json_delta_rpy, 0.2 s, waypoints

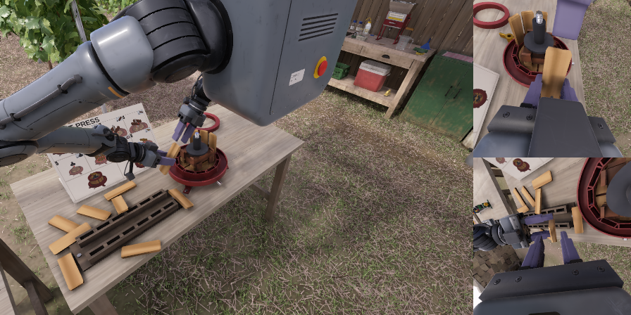R 331 34 1056, 5 58 -81, -8 -81 -58, 34. L 336 92 983, -7 -81 -58, -100 9 0, 39. Base. Camera -317 477 1610, 49 -60 -63, -73 -68 8

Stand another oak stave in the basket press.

{"right": {"position": {"x": 1.1, "y": -0.2, "z": 0.0}, "rotation": {"roll": 0.2, "pitch": 0.0, "yaw": 0.2}}, "left": {"position": {"x": 1.5, "y": 0.6, "z": 0.1}, "rotation": {"roll": 0.1, "pitch": 0.0, "yaw": 0.1}, "grip": 0.31}, "base": {"forward": 0.1, "left": 0.1, "turn_left": 0.0}}
